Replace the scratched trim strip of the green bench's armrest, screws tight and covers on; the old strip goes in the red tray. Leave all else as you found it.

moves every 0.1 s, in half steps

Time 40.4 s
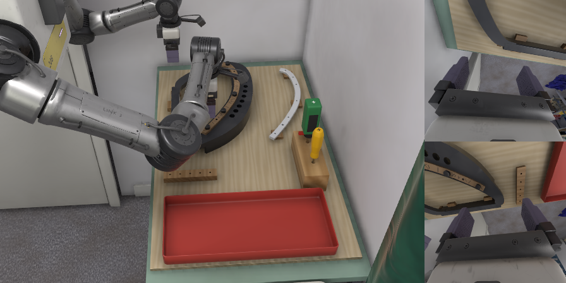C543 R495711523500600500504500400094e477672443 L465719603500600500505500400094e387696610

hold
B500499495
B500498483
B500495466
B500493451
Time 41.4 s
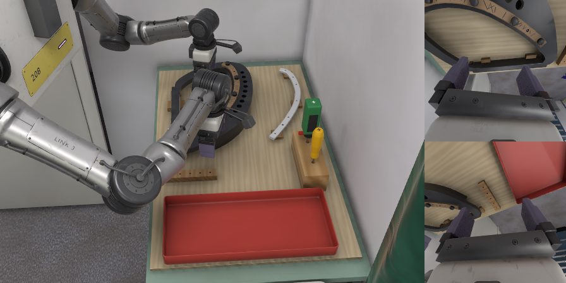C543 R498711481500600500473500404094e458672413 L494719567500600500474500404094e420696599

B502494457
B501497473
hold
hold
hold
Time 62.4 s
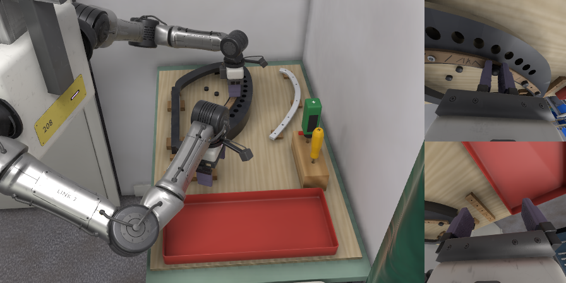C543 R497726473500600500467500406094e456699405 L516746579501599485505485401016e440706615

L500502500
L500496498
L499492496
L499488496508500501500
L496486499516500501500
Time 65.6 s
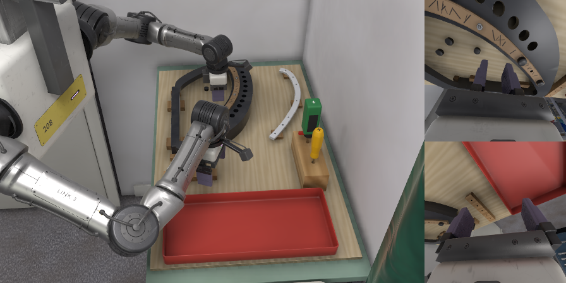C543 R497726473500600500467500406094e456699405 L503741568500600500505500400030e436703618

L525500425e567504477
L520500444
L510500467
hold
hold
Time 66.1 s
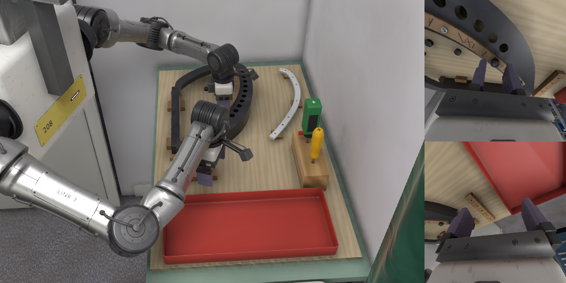C543 R497726473500600500467500406094e456699405 L506741558500600500505500400034e447706613

hold
hold
hold
L500512500
L500524500
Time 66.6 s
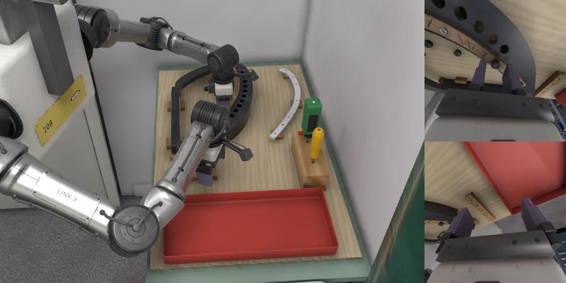C543 R497726473500600500467500406094e456699405 L506743558500600500505500400034e447706613

L500528500
L500526500
L502516500
hold
L502502500500500500466
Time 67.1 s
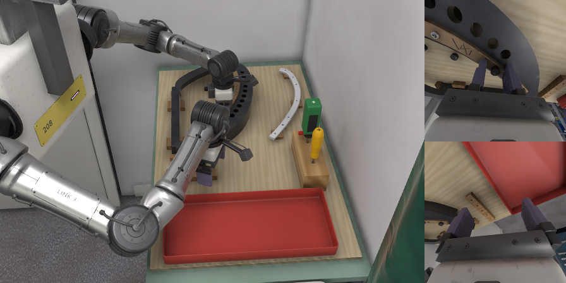C543 R497726473500600500467500406094e456699405 L506747558500600500505500400034e446708612

hold
hold
hold
hold
hold
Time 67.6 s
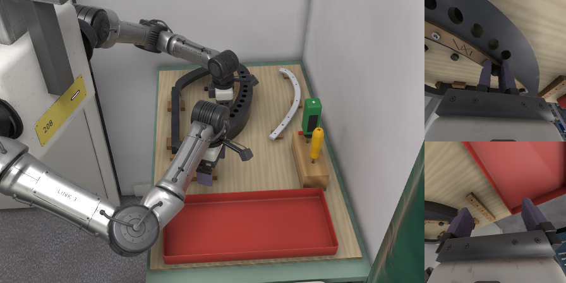C543 R497726473500600500467500406094e456699405 L507747558500600500505500400016e446708612

hold
hold
L500502500498500500500
L500500500484500499500
L500498500472500499500
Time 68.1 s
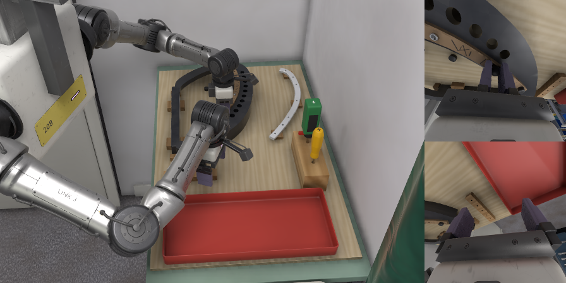C543 R497726473500600500467500406094e456699405 L507747558500600492505492400016e445707613

L498500502478500498500
hold
L500502500
hold
hold
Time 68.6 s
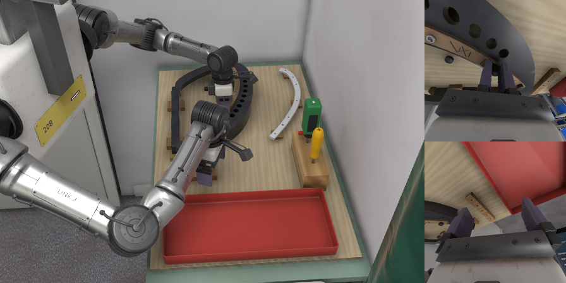C543 R497726473500600500467500406094e456699405 L507746558501599486505486401016e442707614

L498496498
L499490496
L501486496508500501500
L497488504516500503500
L484486513518500501500
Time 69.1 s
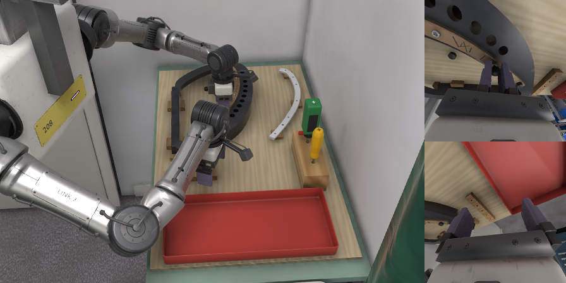C543 R497726473500600500467500406094e456699405 L506744558500600493505493400016e444706614

L465486527518500501500
L442494541
L429506549504500501500
L438530540
L461554526
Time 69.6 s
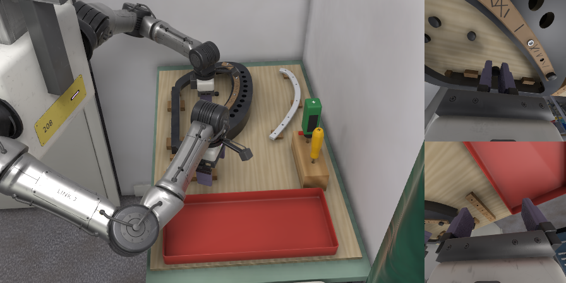C543 R497726473500600500467500406094e456699405 L491747568500600500505500400016e432698622

L482570511
L495570503
L500558500
L500540500500500500514
L500520500
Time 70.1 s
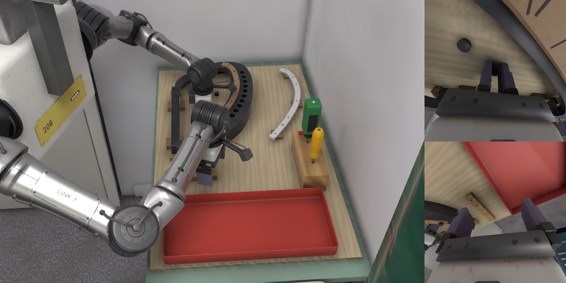C543 R497726473500600500467500406094e456699405 L490762569500600500505500400016e427704620

hold
hold
hold
hold
hold
hold
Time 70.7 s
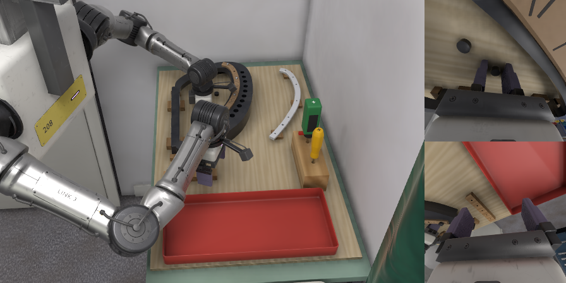C543 R497726473500600500467500406094e456699405 L490762569500600500505500400030e427704620

L500474498
L500442498e504480511
L503416496
L502410486500500500504
L506434452
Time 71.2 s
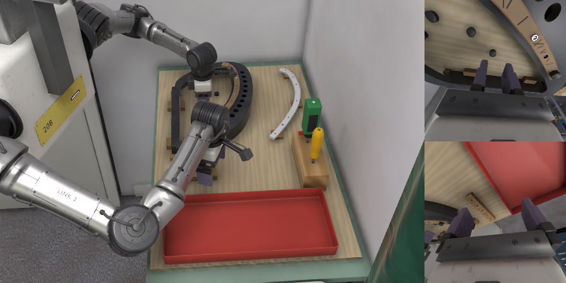C543 R497726473500600500467500406094e456699405 L490744566500600500505500400030e430699622

L510466417
L512488396e581538455
L512498394e578542444
L511500411e572530447
L508500428e560516459
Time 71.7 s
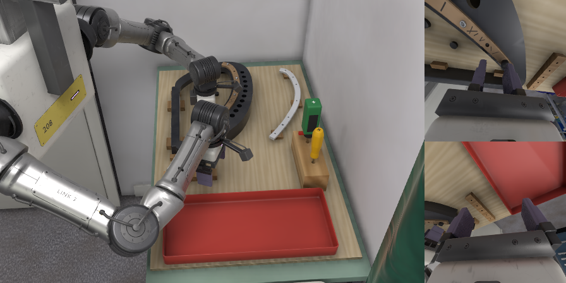C543 R497726473500600500467500406094e456698405 L493741541500600500505500400034e449707611

L505500460e534506477
hold
hold
hold
hold
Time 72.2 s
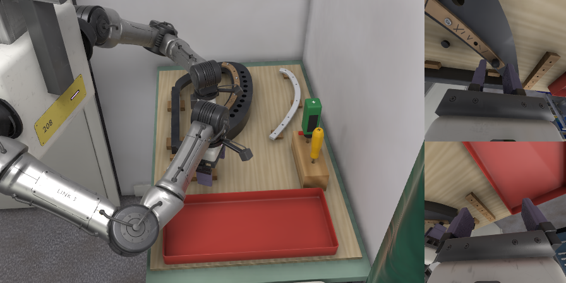C543 R497726473500600500467500406094e456699405 L493741538500600500505500400034e454707608

hold
L500512500
L500522502
L500528500
L500526500
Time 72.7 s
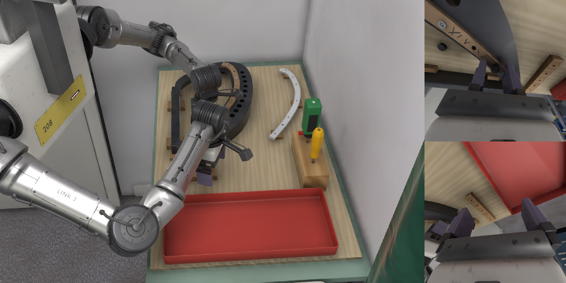C543 R497726473500600500467500406094e456699405 L494746538500600500505500400034e453708608

L500516500
hold
L500502500500500500466
hold
hold
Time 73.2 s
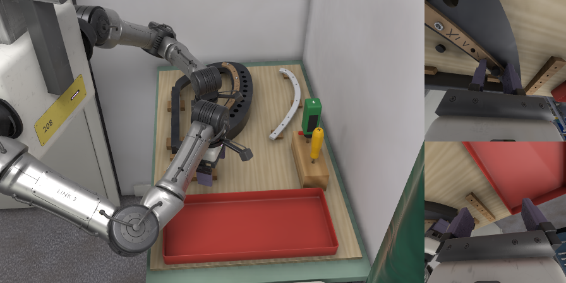C543 R497726473500600500467500406094e456699405 L494747538500600500505500400031e452709608

hold
hold
hold
L500502500
hold
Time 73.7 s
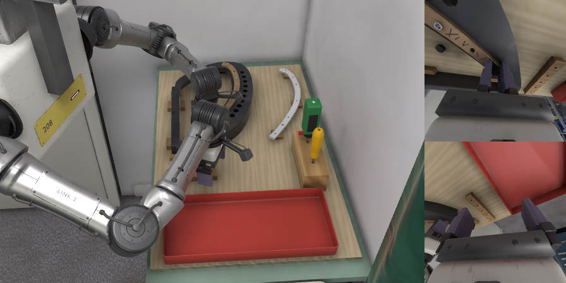C543 R497726473500600500467500406094e456699405 L494747538500600500505500400016e452709608

L500502500496500499500
L500500500484500499500
L500498500472500499500
L500500502478500498500
hold
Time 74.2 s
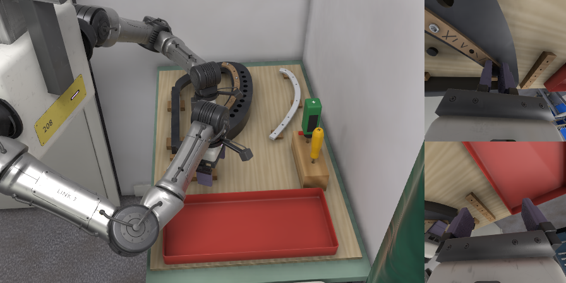C543 R497726473500600500467500406094e456699405 L494746538501599485505485401016e448706612

hold
hold
hold
L500496498
L501490496
L500486498508500501500
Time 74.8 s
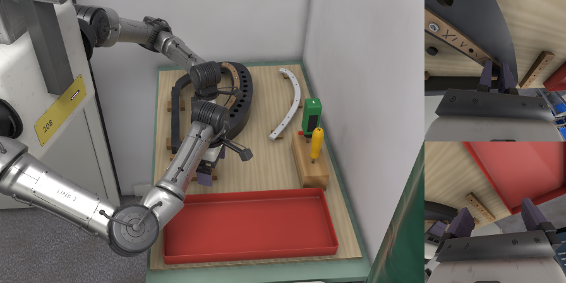C543 R497726473500600500467500406094e456699405 L494745537501599486505486401016e448706612

L499488506516500501500
L494488521520500501500
L487488542518500501500
L478494569
L473504585504500501500
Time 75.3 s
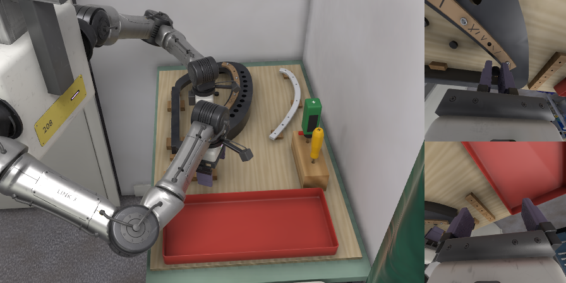C543 R497726473500600500467500406094e456699405 L491743546500600499505499400016e448698617

L477528573
L484552546
L493568519
L497570506
L500558500
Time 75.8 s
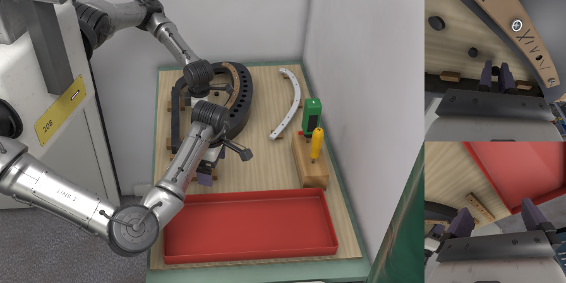C543 R497726473500600500467500406094e456699405 L487756557500600500505500400016e441692623

L502540500500500500514
L502520500
hold
hold
hold
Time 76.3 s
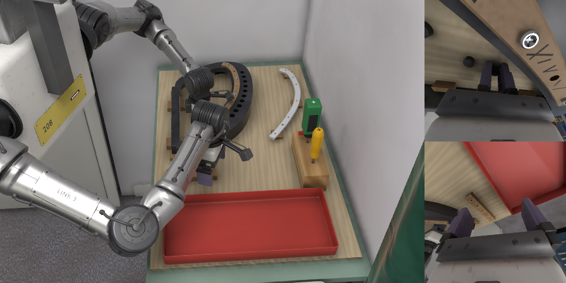C543 R497726473500600500467500406094e456699405 L487762558500600500505500400016e440696621

hold
hold
hold
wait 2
R505498507511500496460e500494488 L500472500
R508494515522500492460e496492475 L498438500
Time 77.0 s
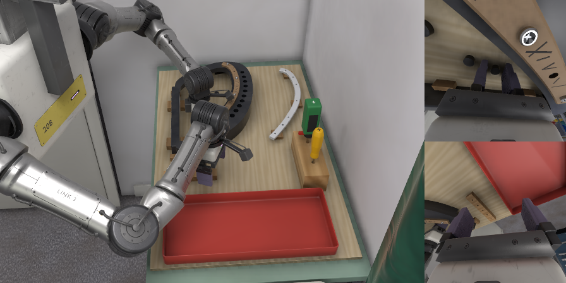C543 R497726474501600503467503406094e456698404 L487759557500600500505500400030e441694622

R511492520528502489460e490502476 L500412500
R512490522533502487500 L506402499500500500540
R512490522535500488500 L529410487
R512490522535500488460 L553424473
R513490518533502487460 L571438461
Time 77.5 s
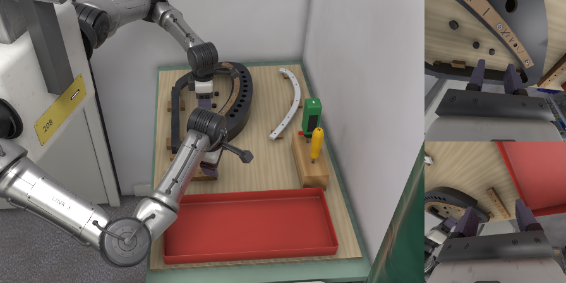C543 R501723480512594532469534412068e452702399 L493736555500600500505500400043e448685623

R513490520533502487460 L580446459
R510490522533500487460 L584448460
R510490522533500487460 L584448458e579524438
R513488520533502487460 L585448456e584490445
R512486522535502488500 L586444458e583468451
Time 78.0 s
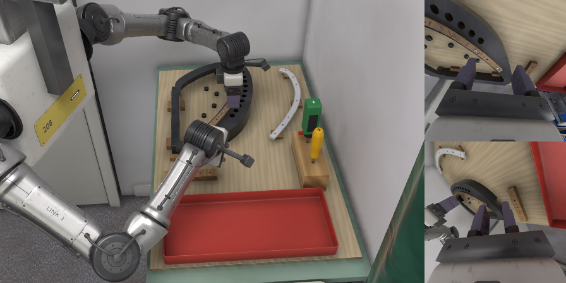C543 R504720485523578559473563427023e445711398 L515721543499600500505500400070e468694607

R510486522535500488500 L586444460e579458451
R510488522535500488500 L586446458e576454448
R511488520533502487500 L587446456e572448445
R511486520533502487500 L589448456e566442444
R511484520535500486500 L591454457e561442439
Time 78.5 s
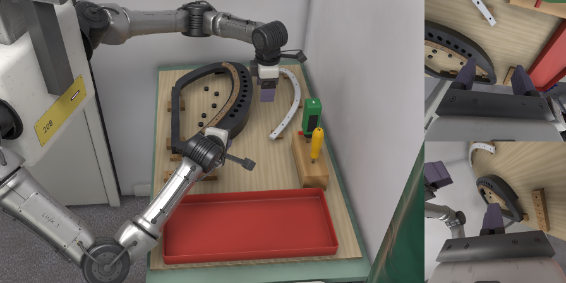C543 R507716491531552579481585451000e438720400 L539707532499600500505500400070e489681592

R511486520535500486500 L593464455e557456429
R511488518533502487500 L596480451
R509486518533502487500 L596492451
R509486516530502489500 L584500458
R508490514526502490500 L569502465
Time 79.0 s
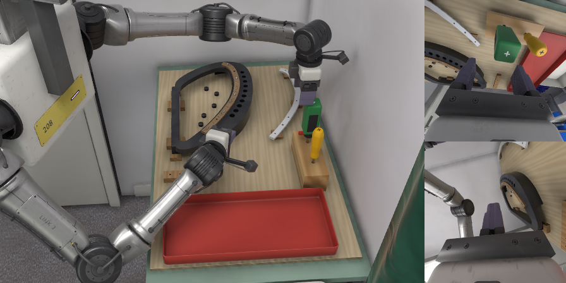C543 R510713496537522591492598480000e431728406 L564702520499600500505500400070e502673570

R505494507517502495500 L540504480
hold
R500498502
hold
hold
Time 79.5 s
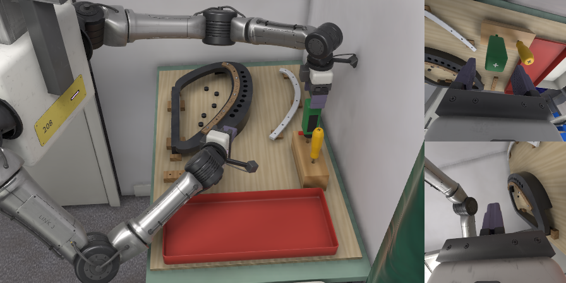C543 R510712497538514592494599487000e430730409 L569702517500600500505500400070e504672564

hold
L500514498
L502528498500500500474
L500538498
L500542500
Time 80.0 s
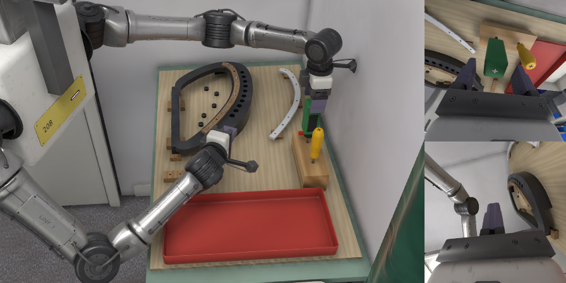C543 R510712497538514592494599487000e430730409 L569707517500600500505500400064e504675563

L500548500
L500552500
L500544500
L500532500
L500520500
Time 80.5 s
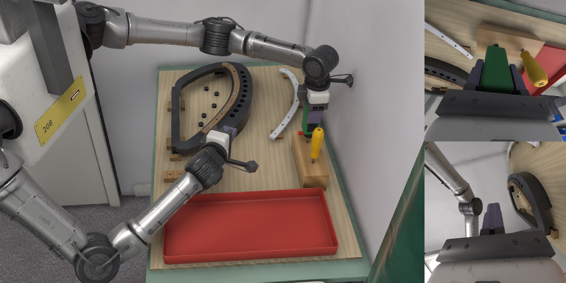C543 R510712497538514592494599487000e430730409 L569719517500600500505500400044e502680563

R500500500 L500514500
hold
hold
L500500500500498500460
L500500500500498500460
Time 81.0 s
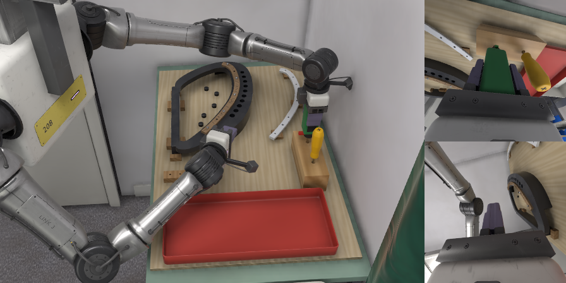C543 R510712497538514592494599487000e430730409 L569721517500600500506500400044e502681563

L500500500500500500460
L500500500500500500490
L500500500500500500490
L500500500500500500490
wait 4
L500482500
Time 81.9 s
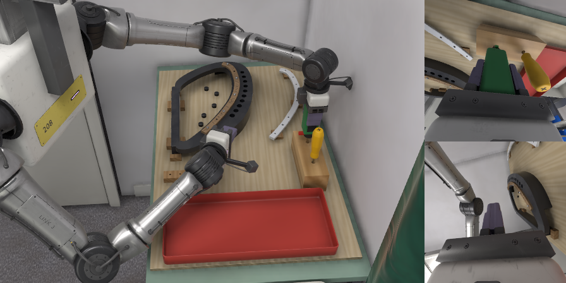C543 R510712497538514592494599487000e430730409 L569720517500600500506500400042e502681563

L500462500e505478505
L500442500
L502430500
L502436500
L498448498
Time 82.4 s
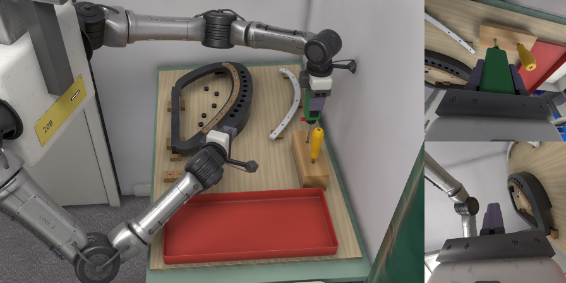C543 R510712497538514592494599487000e430730409 L569706517500600500506500400042e504674564

L491454494500504500500
L480454486500508500500
L455468468500514500500e498492512
L429486449500522500500e494490523
L417498441500528500500e496486522
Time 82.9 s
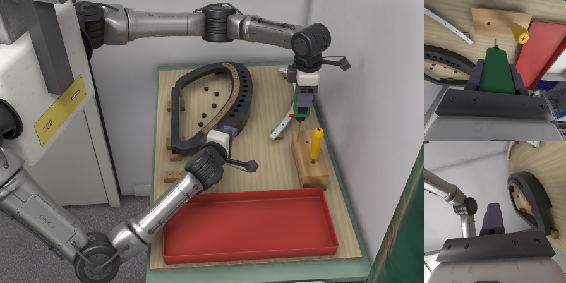C543 R510712497538514592494599487000e430729409 L557698509500600500492500400042e504671567

L415500441500528502500e498488514
L417498439500528502500e500496500
L417496441500528500500e503492494
L414498443500528500500e503488496
L415498449500524502500e503494492
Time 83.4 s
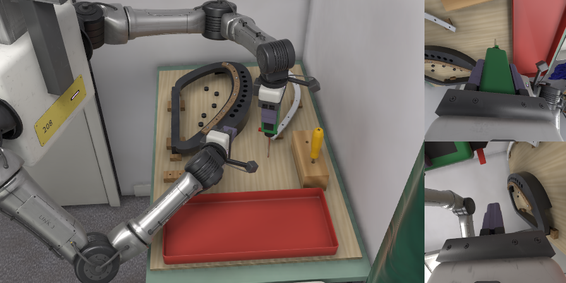C543 R510712497538514592494599487000e430730409 L534698493500600500467500406042e504668567

L421498464500516502500e501502496
L432498482e499494508
L452498496e498484514
L473498504e498484514
L483498505e498490512
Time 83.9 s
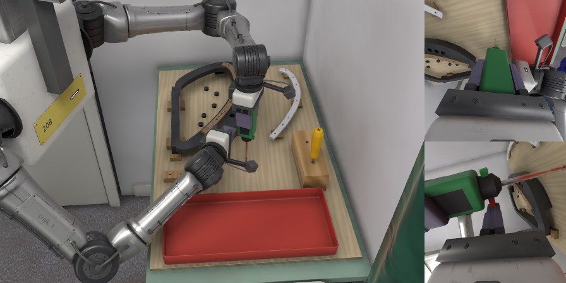C543 R510712497538514592494599487000e430729409 L521698490500600500463500407042e504666568

L485498506e499494508
L487498504
hold
hold
L517500507
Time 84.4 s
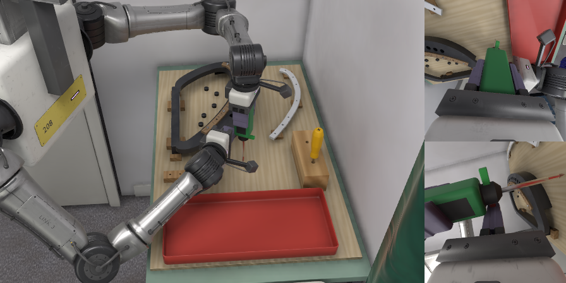C543 R510712497538514592494599487000e430730409 L519698491500600500462500407042e503665570

L533500520
L538498553
L532498585500498500500
L515498602500494500500
L498498605500492500500
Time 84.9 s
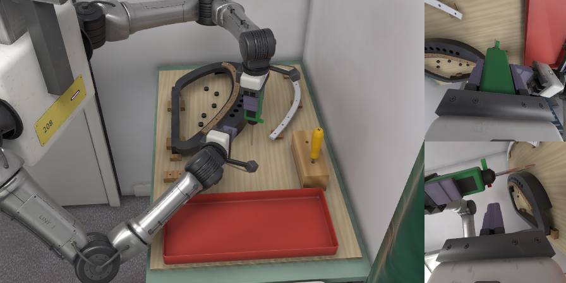C543 R510712497538514592494599487000e430730409 L526698510500600500465500406042e498665583

L488500606500490500500
L486498605500488500500
L488498606500488500500
L488500606502490500500
L488498607502490500500
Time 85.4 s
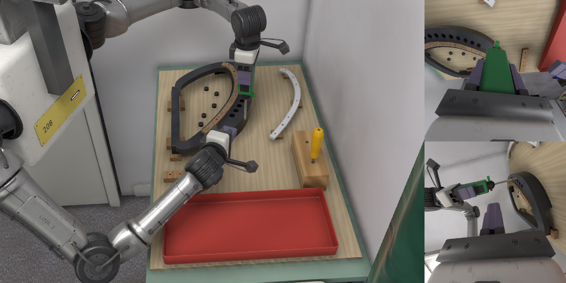C543 R510712497538514592494599487000e430730409 L522698539500600500475500403042e481663606

L488498606500490500500
L488500607500488500500
L488498606500488500500
L488498606500490500500
L488498606500490500500
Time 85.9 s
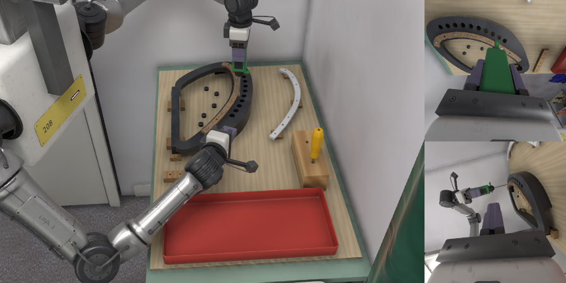C543 R510712497538514592494599487000e430730409 L519698568500600500485500401042e461658622

L488498607500488500500
L488498606502490500500
L488498606502490500500
L488500606500488500500e441486522
L488498606500488500500
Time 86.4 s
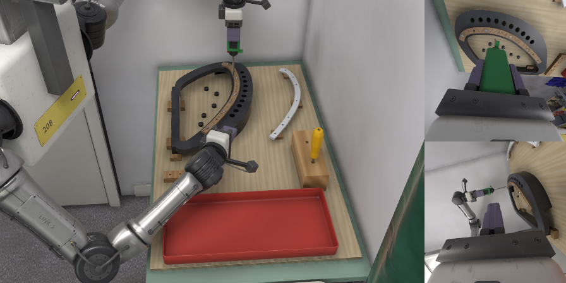C543 R510712497538514592494599487000e430730409 L515699597500600499495499400042e442652630

L488498606500490500500
L488498607502490500500
L488500604502490498500
L490510582500492498500
L494520558500494500500
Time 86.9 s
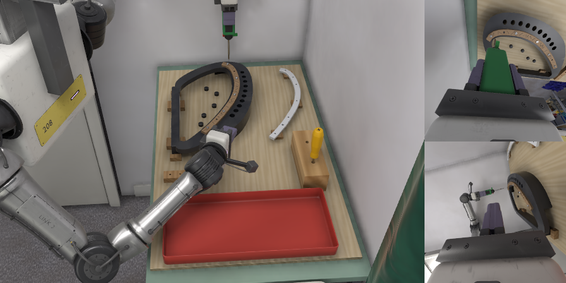C543 R510712497538514592494599487000e430730409 L512700623500600500504500400042e431649632

L497516528
L501504508
hold
hold
L500512500
L498524500
